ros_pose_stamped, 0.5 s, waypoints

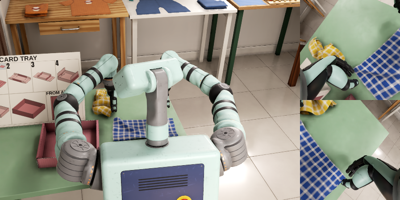R 604 -141 65, -71 -2 -70, 70 1 -71, 18, tips 13 24 105, 18 55 105, 3 54 106. L 599 93 65, -71 -1 -71, -71 0 71, 18, tips 13 -24 104, 18 -54 106, 4 -54 106. Base. Camera -636 157 972, 81 -14 -57, -16 -99 3
right_pose: {position: {x: 0.6036, y: -0.1412, z: 0.0646}, orientation: {x: -0.648, y: -0.657, z: 0.276, w: 0.267}}
right_gripper: {position: 0.0176}
right_thumb: {thumb_x: 0.0129, thumb_y: 0.0242, thumb_z: 0.1048}
right_index: {index_x: 0.0177, index_y: 0.0547, index_z: 0.1050}
right_middle: {middle_x: 0.0033, middle_y: 0.0539, middle_z: 0.1056}
left_pose: {position: {x: 0.5992, y: 0.0928, z: 0.0649}, orientation: {x: 0.654, y: -0.653, z: -0.267, w: 0.273}}
left_gripper: {position: 0.0177}
left_thumb: {thumb_x: 0.0126, thumb_y: -0.0239, thumb_z: 0.1043}
left_index: {index_x: 0.0178, index_y: -0.0544, index_z: 0.1055}
left_middle: {middle_x: 0.0038, middle_y: -0.0540, middle_z: 0.1056}
base: {forward: 0.0000, left: 0.0000, turn_left: 0.000}

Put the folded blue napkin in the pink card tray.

right_gripper: {position: 0.0174}
right_thumb: {thumb_x: 0.0125, thumb_y: 0.0242, thumb_z: 0.1043}
right_index: {index_x: 0.0173, index_y: 0.0553, index_z: 0.1051}
right_middle: {middle_x: 0.0033, middle_y: 0.0538, middle_z: 0.1057}
left_pose: {position: {x: 0.5897, y: 0.0907, z: 0.0651}, orientation: {x: 0.598, y: -0.732, z: -0.242, w: 0.219}}
left_gripper: {position: 0.0497}
left_thumb: {thumb_x: 0.0125, thumb_y: -0.0079, thumb_z: 0.1044}
left_index: {index_x: 0.0178, index_y: -0.0705, index_z: 0.1056}
left_middle: {middle_x: 0.0038, middle_y: -0.0704, middle_z: 0.1056}
